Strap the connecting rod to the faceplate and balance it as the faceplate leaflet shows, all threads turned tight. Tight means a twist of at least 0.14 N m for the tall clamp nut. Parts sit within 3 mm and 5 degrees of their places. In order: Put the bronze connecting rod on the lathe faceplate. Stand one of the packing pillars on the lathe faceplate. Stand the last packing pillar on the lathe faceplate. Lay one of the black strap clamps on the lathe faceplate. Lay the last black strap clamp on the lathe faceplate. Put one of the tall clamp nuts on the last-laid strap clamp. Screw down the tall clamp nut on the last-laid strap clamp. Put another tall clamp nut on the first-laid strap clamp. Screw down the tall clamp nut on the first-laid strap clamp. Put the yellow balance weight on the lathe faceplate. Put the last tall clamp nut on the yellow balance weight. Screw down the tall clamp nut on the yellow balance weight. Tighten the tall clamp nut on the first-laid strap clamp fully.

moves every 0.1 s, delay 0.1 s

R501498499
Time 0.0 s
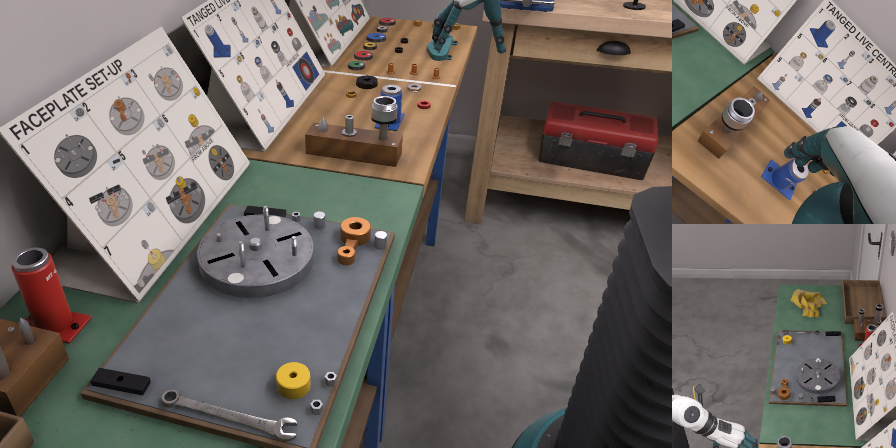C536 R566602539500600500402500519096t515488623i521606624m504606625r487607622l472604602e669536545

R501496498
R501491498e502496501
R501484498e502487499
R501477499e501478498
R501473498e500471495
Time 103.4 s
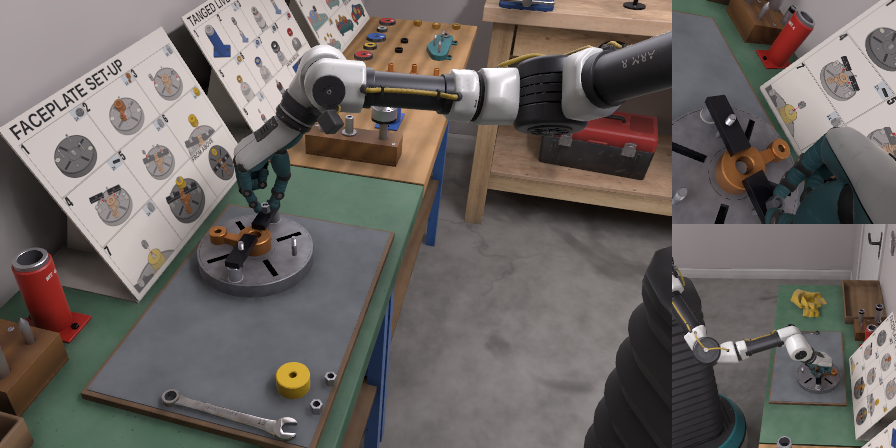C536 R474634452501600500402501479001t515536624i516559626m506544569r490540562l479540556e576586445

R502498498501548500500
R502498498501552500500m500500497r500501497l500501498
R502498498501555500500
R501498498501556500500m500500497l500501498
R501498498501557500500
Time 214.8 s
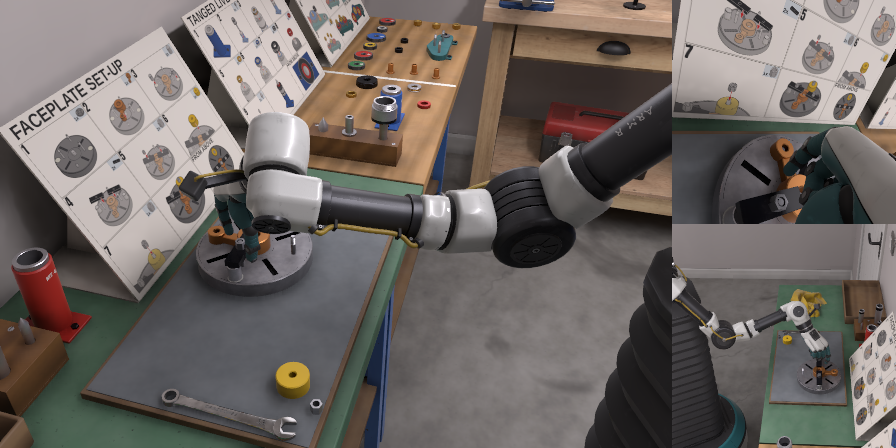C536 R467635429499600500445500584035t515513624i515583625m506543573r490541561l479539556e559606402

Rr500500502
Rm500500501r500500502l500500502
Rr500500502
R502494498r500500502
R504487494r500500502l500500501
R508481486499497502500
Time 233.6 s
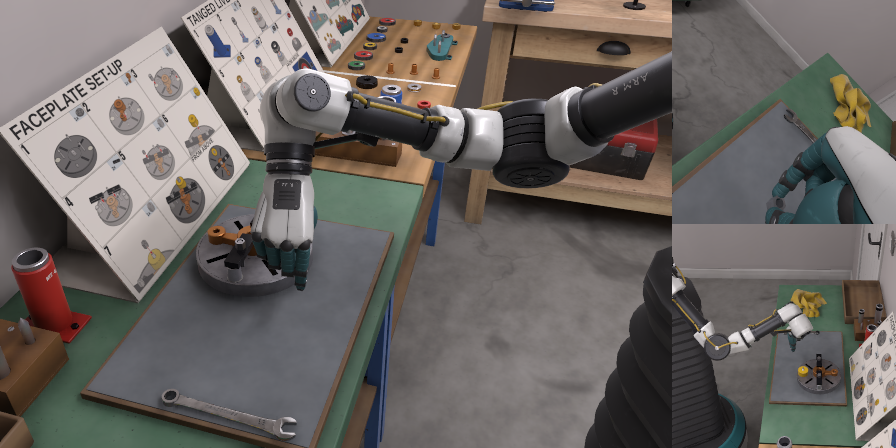C536 R489633411500600500494500400001t515536624i517558626m507545563r490542556l478541551e565594430

R494495545
R496496538501501500500
R497496530
R498497523
R498497515
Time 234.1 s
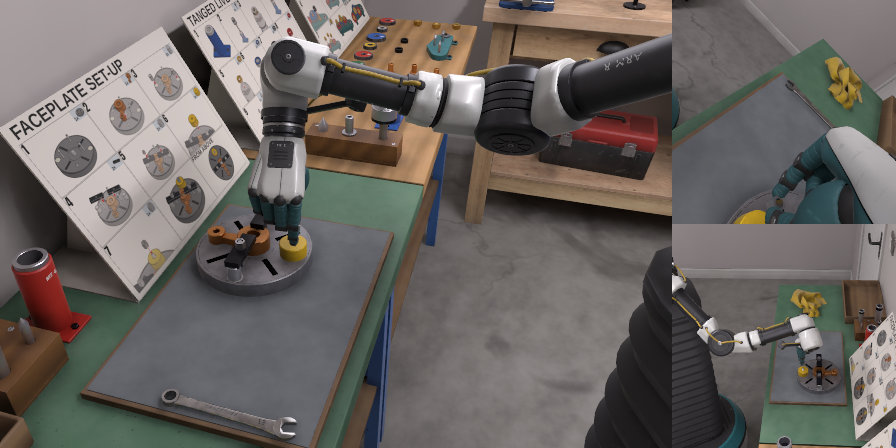C536 R486632433501600500492500400001t515536624i517558626m507545563r489542556l478541551e559585435

R500497507t503514496r500501500
hold
hold
hold
hold
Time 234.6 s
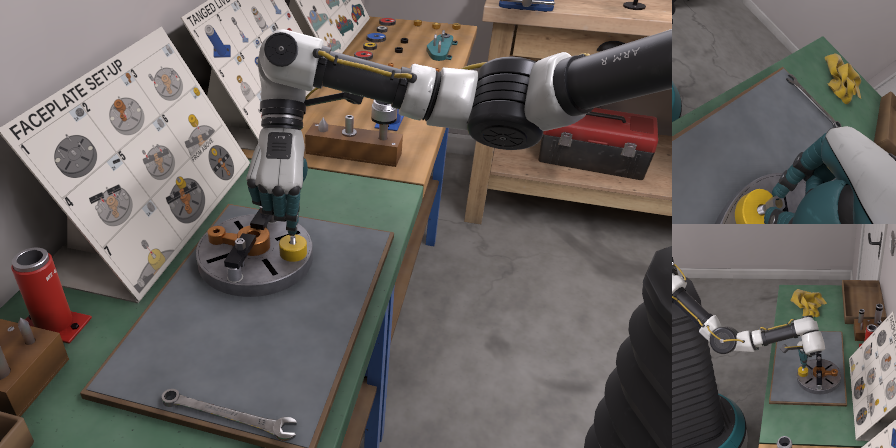C536 R485632436501600500492500400001t516536624i517558626m507545563r490543556l478541551e558584435

R501501499500501500500
R501503499
R502505500499501501500
R502503500
R502502500
R502501499
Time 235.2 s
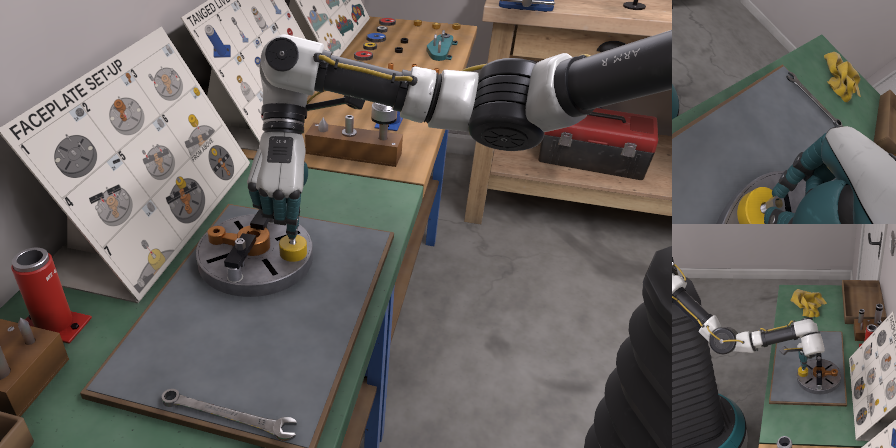C536 R485634437500600500491500400001t516536624i517558626m507545563r490543556l478541551e559585435

R501501498
R501501499t504514495
R501501499
hold
R502500499
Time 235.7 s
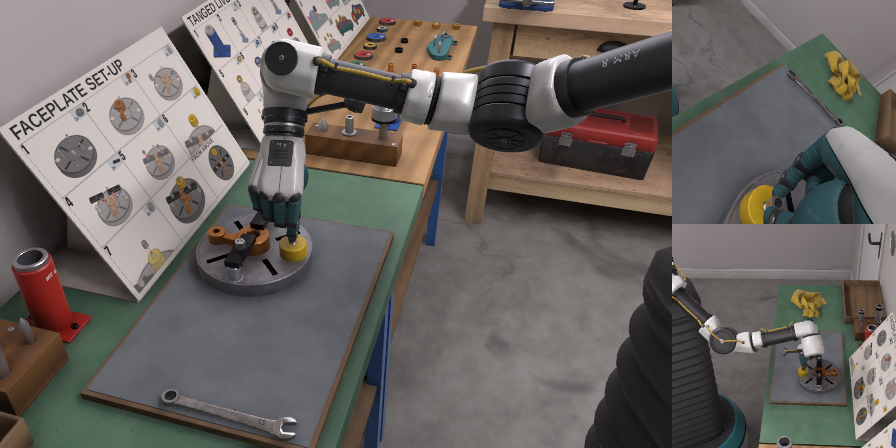C536 R485635436500600499491499400001t518536624i517558626m507545563r490543556l478541551e559585434

R502500499
R502500499
R502500499
hold
R502499499t501514495
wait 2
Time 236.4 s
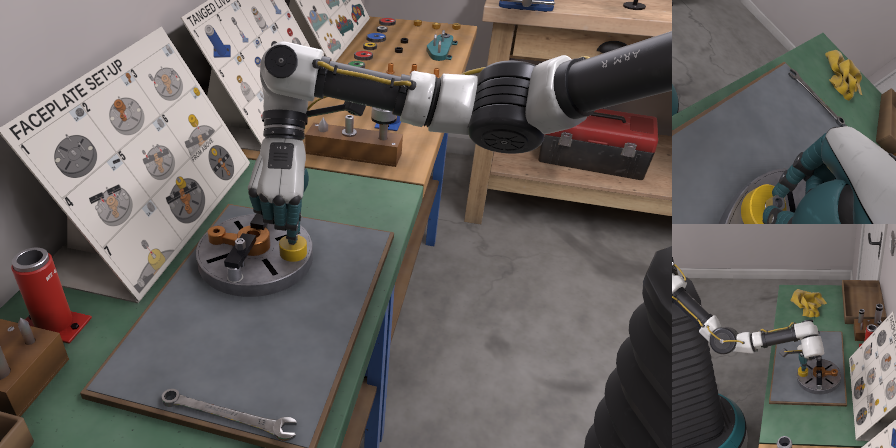C536 R485636436500600499491499400001t517536624i517558626m507545563r490543556l478541551e559585434

R501499499501506500500
R501499499501515500500
R501499500501531500500
R502499501500545500500
R502499500500551500500
R502499500500548501500
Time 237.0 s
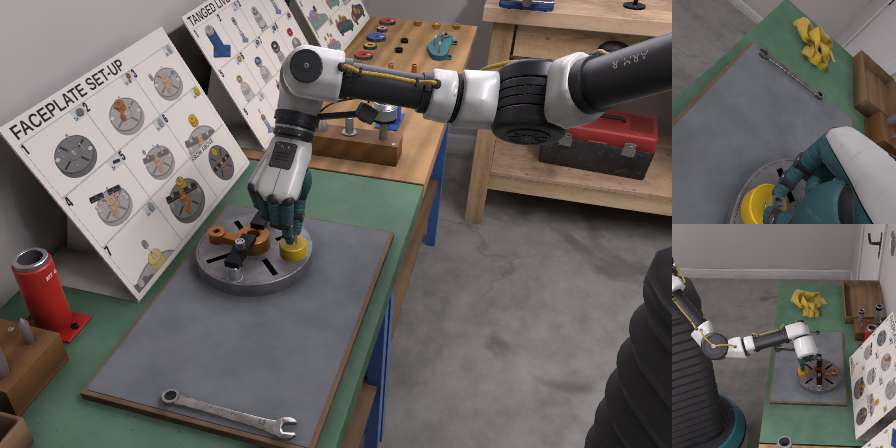C536 R485636437500600501457501410001t517536624i517558626m507545563r490543556l478541551e570586442

R502499499500545501500
R502499499500544501500
R501499498500543501500
R501499498500543501500
R501499498500545501500
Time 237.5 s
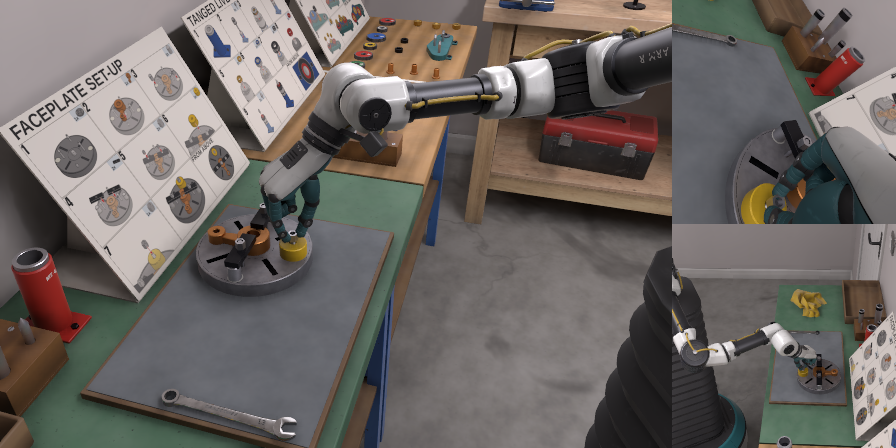C536 R485636437500600500407501462001t517536624i517559626m507545563r490543556l478541551e587584451

R501499498500549500500
R501499498500554500500
R501499498500558500500
R501499499501561500500
R501499498501562500500
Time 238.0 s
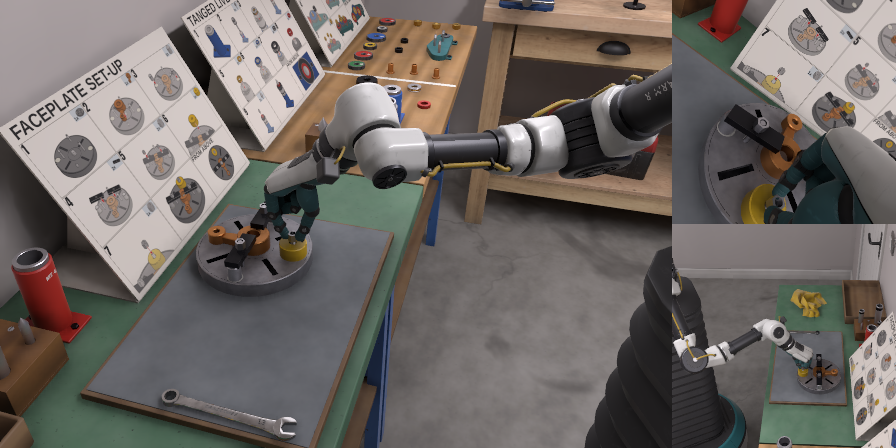C536 R486636437500600499413500550001t517536624i517559626m507545563r490543556l478541551e585605429

R501499498501562500500
R500499498500562499500i501484494
R500499498500562499500t501513496
R500499498500562499500
R501498498501546499500
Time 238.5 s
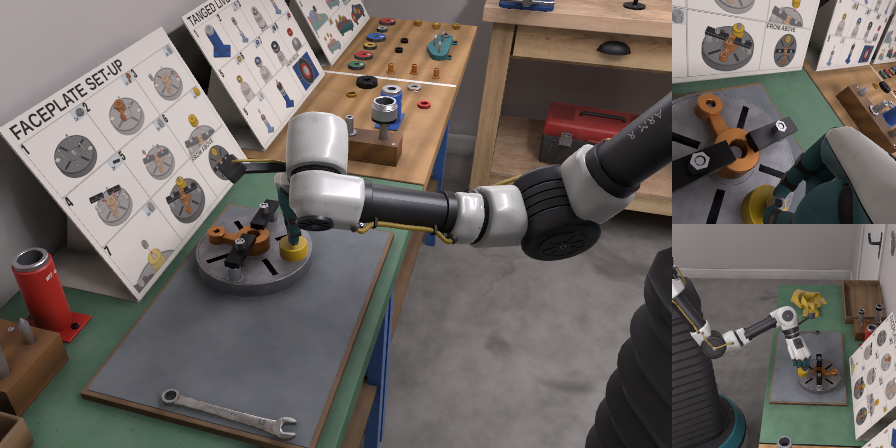C536 R486636436499600499486501599001t517536624i516558626m507545563r490543556l478541551e568609407

R501498498501524499500
hold
R502498498500501500500
hold
hold
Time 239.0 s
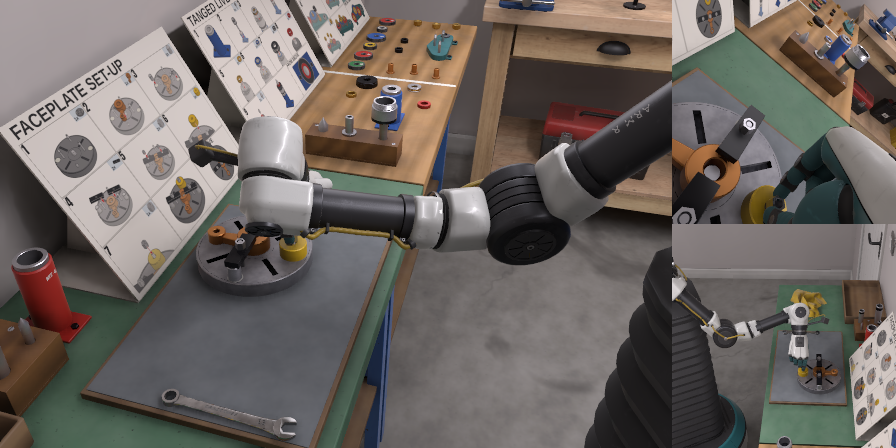C536 R486636436500600500526500596001t517535624i516558626m507545563r490543556l478541551e558604401

R501498499500495500500t500509497i502490496
R501498499500488500500t500502499i500498499
R502498499500470500500t500498500i500501500
R502498500500454501500t500496500i500503500
R502498500500443501500t499494500i499505500m500500501r500499501l500500501
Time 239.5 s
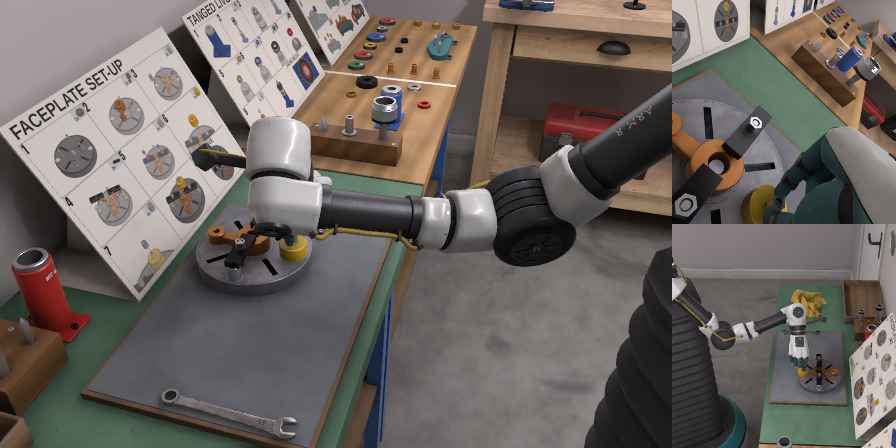C536 R486636436500600500502500600004t517534624i515560626m507545563r490543556l478541551e566608406

R501498500500440501500t498495500m500499505r500498503l500500503
R501498500500440500500t498497500m500499504r501497504l500499503
R500498500500440500500m499499507r500499506l501498505
R500498499500440501500t499500500i500499500l501499503
R500498498499441501500r500500503l500500503
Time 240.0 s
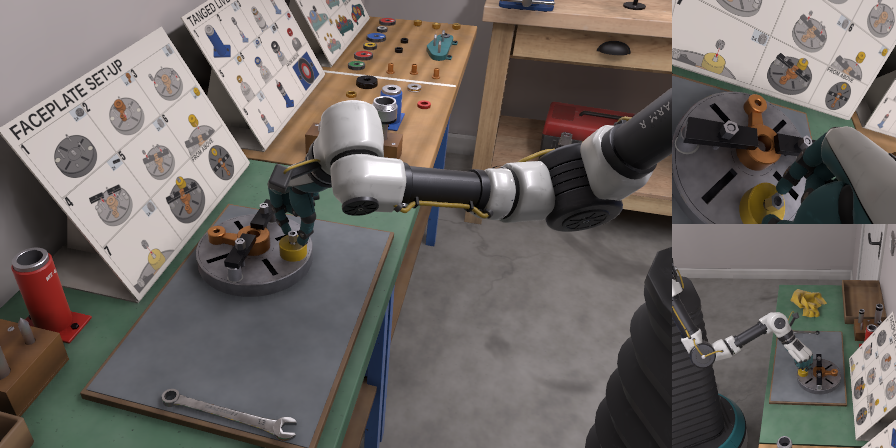C536 R486636437501600501424500566011t515529624i515565626m507544567r490540560l478540555e583607425

R501497498499444500500m500500502r500500502l500500502
R500497499499449500500m500500502r500500502
R499497500499453501500m500500502r500500502
R499498501499456501500m500500502l501500501
R499498501499459500500m500500502r500500501
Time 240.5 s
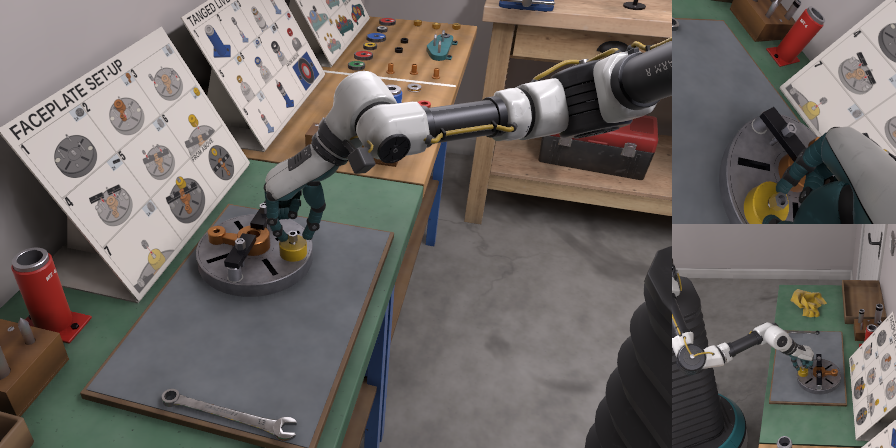C536 R486637436500600501402501482010t515529624i515565626m506543572r490541565l478540558e590587449

R499497501499459500500
R499497500499457500500l500499501
R499497499500455500500
R499498499500452500500
R500498499500449500500
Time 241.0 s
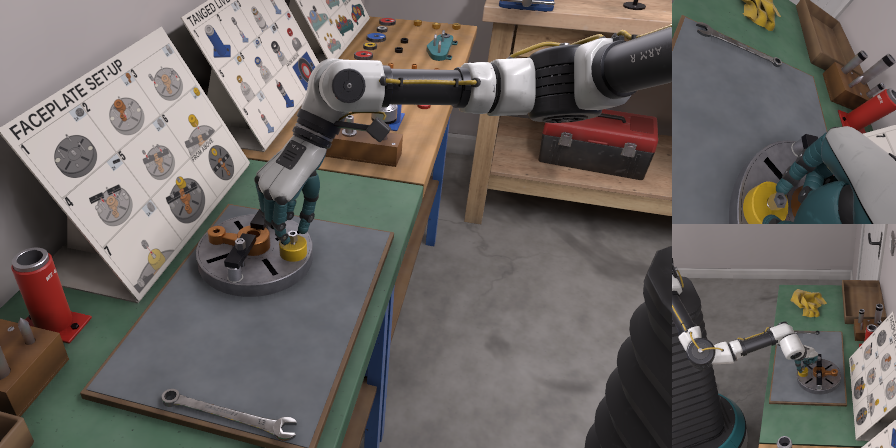C536 R486636437500600501442500419010t515529624i515565626m506543574r490541566l479539560e574585445

R501498497499460500500
R501498497500478499500
hold
hold
hold
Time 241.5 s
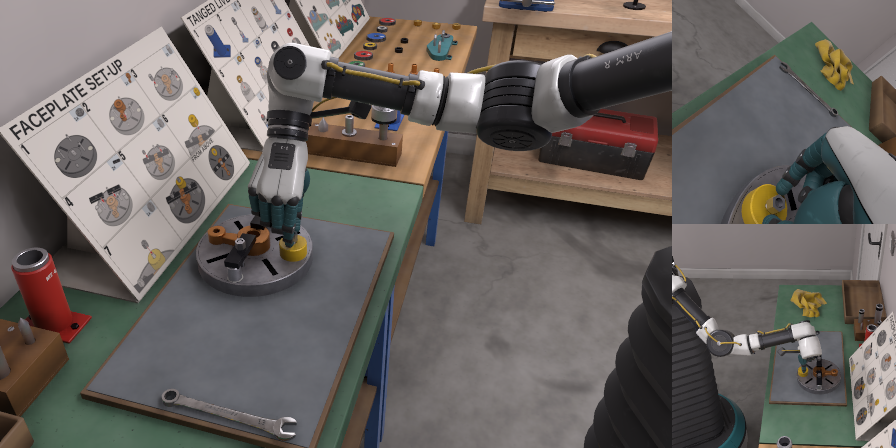C536 R485636436500600500482500402010t515529624i515564626m506543574r490541566l479539560e562586436

hold
R501498498500501501500t500505500i501493500
R501497498500502501500
R501497499500504500500i501493499
R502498499500506500500t500504500i500497499
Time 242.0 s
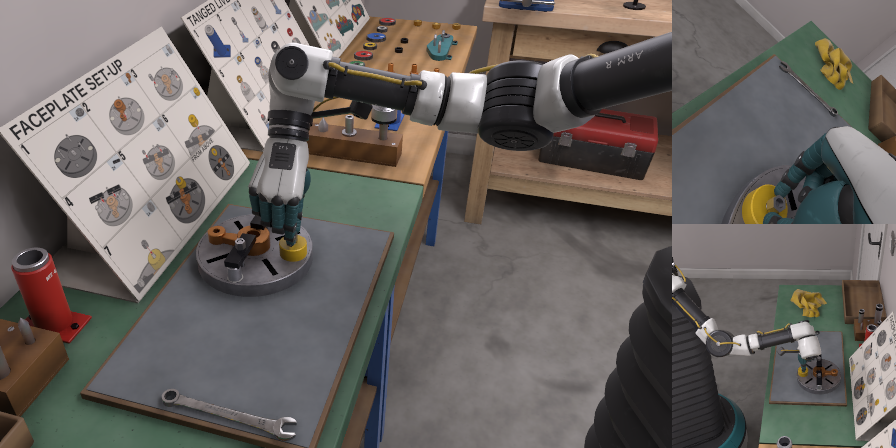C536 R485636436499600500481500402004t515532624i516560626m506543574r490541566l479539560e563586437

R501498500500514500500t500504500
R502498500501522500500t500502499i500495499
R502498501501534500500t501507497i502490497m500500498r500500498l500501498
R502499500500543500500t502512496i503484495m500500497r500500497l501500497
R502499500500546501500t502512496i503483494m500500497l501501497
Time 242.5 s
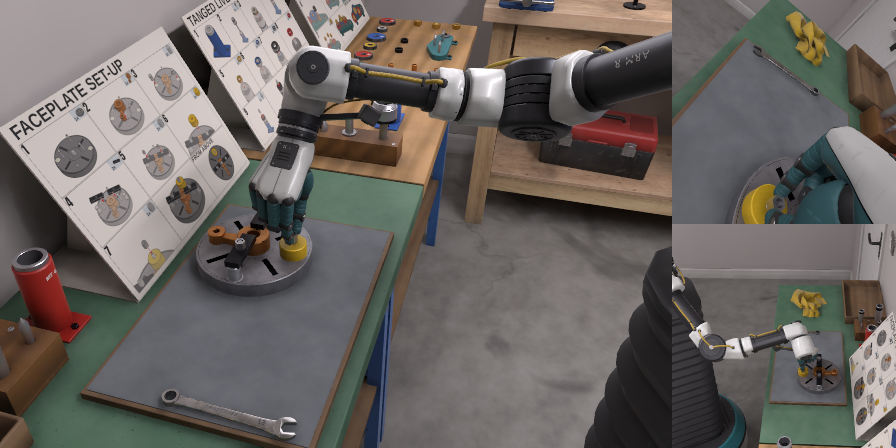C536 R485636436500600501448501414001t515535624i516559626m506543573r490541565l478539559e576585446

R502498499500544501500m500500497r500500497l501501497
R502498499500542501500m500500497r500500497
R502498499499542501500m500500497l500500498
R502498499500542501500m500500497r500500497l500500498
R502499499500544500500
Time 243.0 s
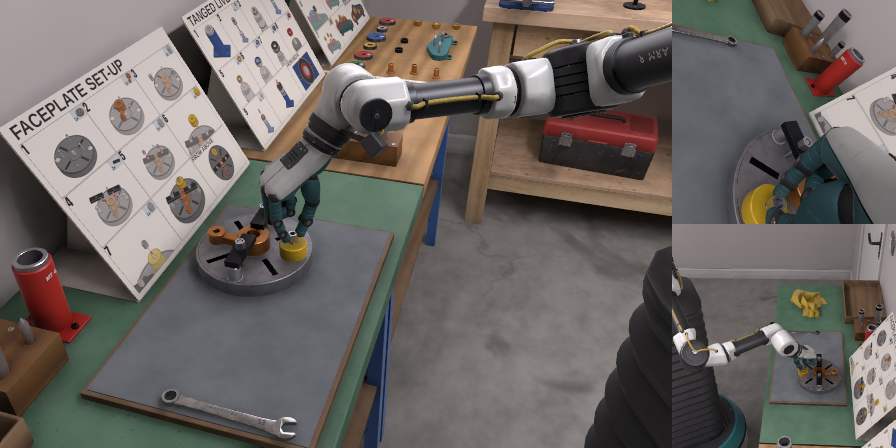C536 R486636436500600500405500469000t515536624i516559626m506544568r490541560l479540555e589585451

R502499499500549500500m500500497r500501497l500501498
R501499499500554500500
R501498499501557500500m500500497l500501498
R501498499501558499500m500501498r500501498
R502499499501559499500
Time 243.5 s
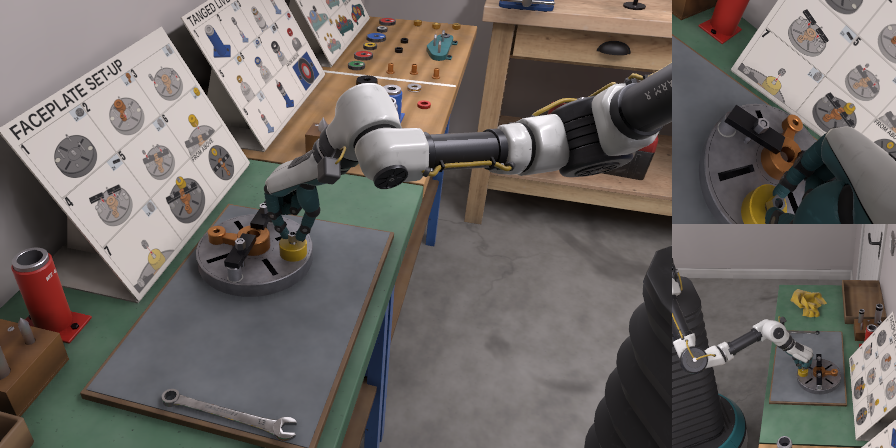C536 R485636436499600499408500540000t515535624i516558626m506544565r490541557l478541552e588601436

R502499498501559499500
R502499498501558499500
R501498498501557499500
R501498498500557499500
R501498498500552499500
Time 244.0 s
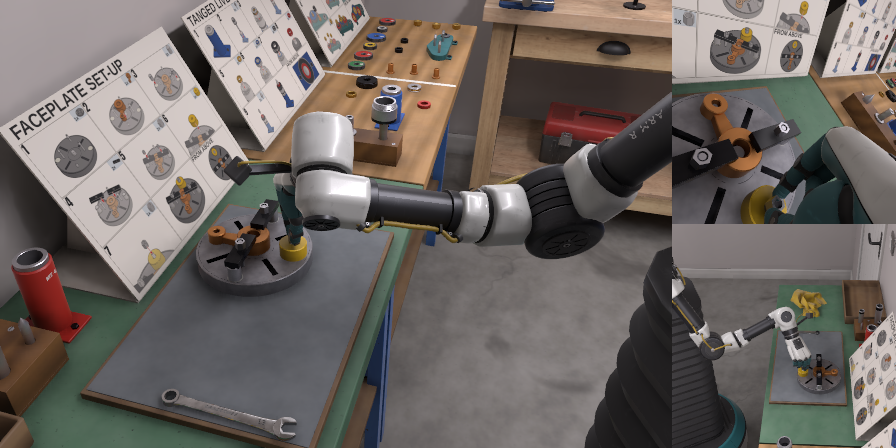C536 R486636436499600500488500599001t515535624i516557626m506545564r490542556l478541551e565608405

R501498498500533499500
hold
R502498498
hold
Ri502487495m500500499r499501500
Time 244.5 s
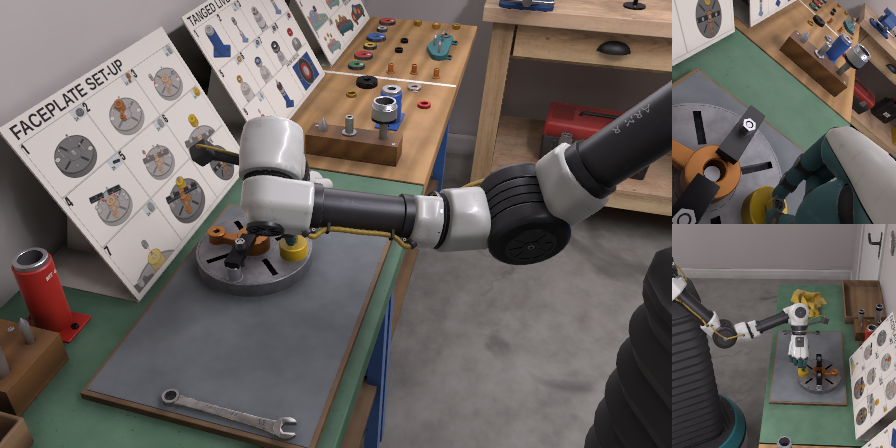C536 R486636436499600500526500597001t515535624i516557626m506545564r490542556l478541551e558605402

R501498498500497500500t501505499i501494498
R501498498500492500500t500499500i500501500m500500501r500499500
R502498499500477500500t500497500i500502500m500500501r501499500
R502498499500460500500t499495500i499503500
R502498500501449500500t500494500i499505499m500499503r500499502l500499502
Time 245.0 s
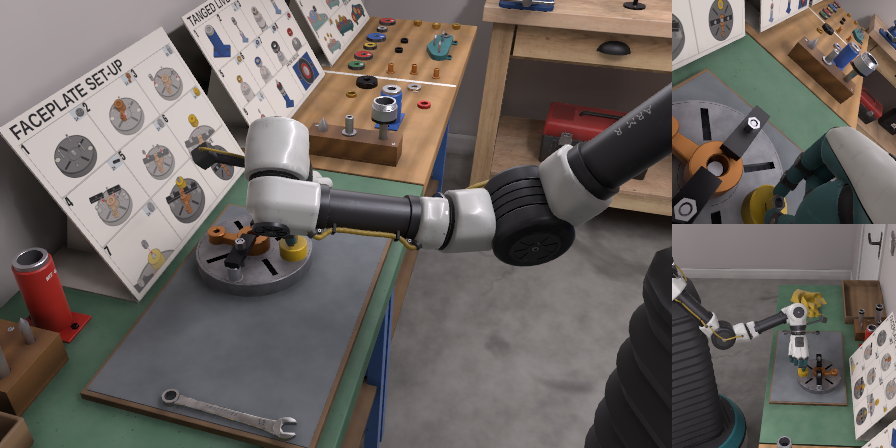C536 R485636436500600500515500599004t515534624i516560626m507545564r490542556l478541551e561606403

R502498500501445500500t500498500i499505499m500499505r500499506l500498505
R501498500500444500500t500499500i499503499m500500505r499499505l500499504
R501498499500444500500m500500503
R501498499500444501500i500499500m500500502r500500502l501500502
R501498499499444501500m500500502r500500502
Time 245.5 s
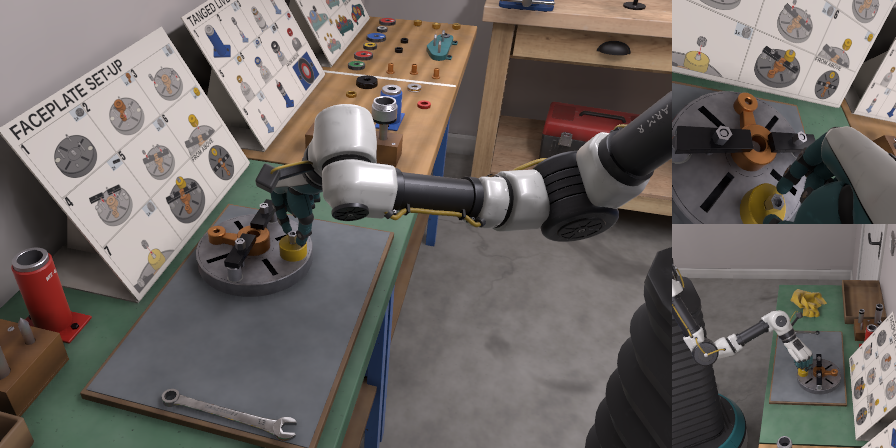C536 R486636436500600501433500574011t515529624i515565625m507544569r490540561l478540555e581609421

R501498499499444500500m500500502r500500502l500500502
R500498499499444500500m500500502r500500502l500500502
R500498499499449500500m500500502r500500502
R499498500499453500500m499500502r500500502
R499498500499458500500m499500502l500500501
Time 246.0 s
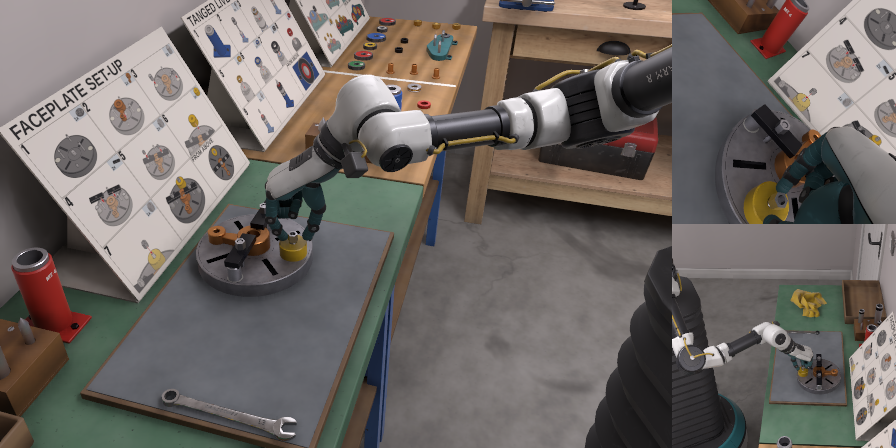C536 R486637436500600501400500493010t515529624i515565625m507544572r490540565l478540558e590589448

R499498501499459500500
R499497501499459500500m500500501
R500497501500458500500
R500498500500455500500
R500498499500450500500
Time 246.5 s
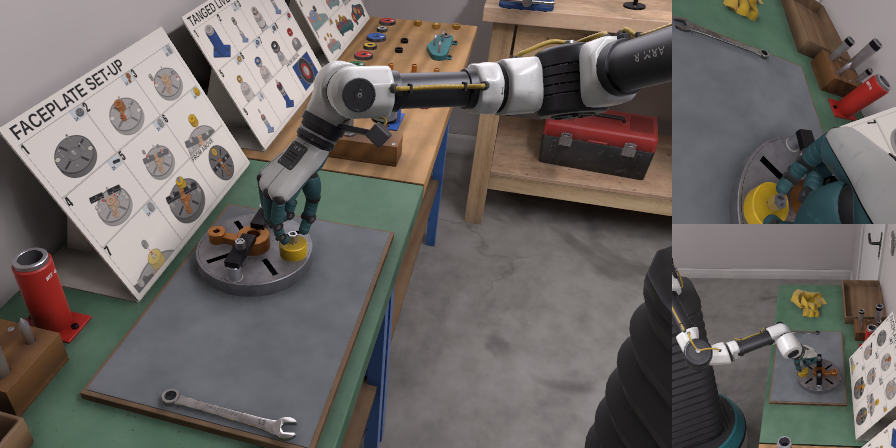C536 R486636437500600501427501432010t515529624i515565625m506543574r490540566l478540559e581583449

R500498498500446500500
R500498498500449500500
R501498497500466499500
hold
hold
